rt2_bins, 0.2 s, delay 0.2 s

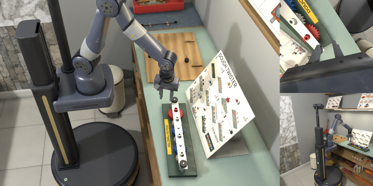R 421 -178 104, 1 0 -100, -92 40 -1, 37. Base. Camera 192 -1176 1162, 7 70 -71, 99 -12 -2

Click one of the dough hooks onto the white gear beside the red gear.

0 128 150 128 127 128 157 169 128 128 128
